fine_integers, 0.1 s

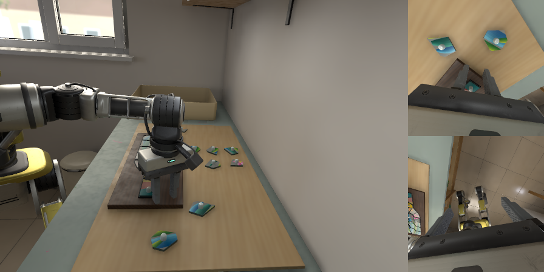R 321 -118 331, 0 0 -100, 0 -100 0, 110. L 438 337 77, -4 -1 -100, -4 -100 1, 33. Base. Camera 848 118 431, -72 57 -39, 60 80 7
32055,-11810,33119,-31413,0,-11,11000,43838,33695,7679,31336,-648,-649,3273,0,0,0

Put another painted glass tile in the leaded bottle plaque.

32030,-11821,33120,-31414,-4,3,11000,48393,30931,7674,30973,-5980,-1545,3272,-24,-8,1
